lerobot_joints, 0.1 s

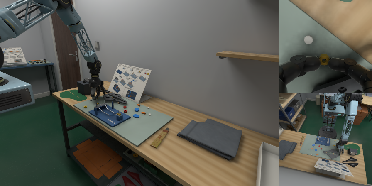R joints -20 54 -8 100 14 27 -24, 708 166 31, 0 0 -100, 89 46 0, 13, tips 0 -21 158, 30 110 169, 0 15 160, -30 109 169. Torso joints 583. Base. Camera -36 -726 514, 79 50 -36, 55 -84 4
{"j1.pos": -20.1, "j2.pos": 54.1, "j3.pos": -7.7, "j4.pos": 100.2, "j5.pos": 14.1, "j6.pos": 26.7, "j7.pos": -24.2, "grip.pos": 8, "thumb_x.pos": 0.0, "thumb_y.pos": -21.2, "thumb_z.pos": 158.0, "index_x.pos": 30.3, "index_y.pos": 109.9, "index_z.pos": 168.7, "middle_x.pos": 0.0, "middle_y.pos": 14.9, "middle_z.pos": 159.6, "ring_x.pos": -30.3, "ring_y.pos": 108.7, "ring_z.pos": 168.6, "t1.pos": 583.3, "forward.pos": 0.0, "left.pos": 0.0, "turn_left.pos": 0.0}

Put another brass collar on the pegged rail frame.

{"j1.pos": -18.9, "j2.pos": 51.1, "j3.pos": -7.8, "j4.pos": 102.5, "j5.pos": 13.5, "j6.pos": 27.6, "j7.pos": -25.1, "grip.pos": 0, "thumb_x.pos": 0.0, "thumb_y.pos": -18.2, "thumb_z.pos": 156.6, "index_x.pos": 30.3, "index_y.pos": 105.5, "index_z.pos": 171.0, "middle_x.pos": 0.0, "middle_y.pos": 11.0, "middle_z.pos": 157.7, "ring_x.pos": -30.3, "ring_y.pos": 101.2, "ring_z.pos": 173.1, "t1.pos": 583.3, "forward.pos": 0.2, "left.pos": 0.0, "turn_left.pos": 0.0}
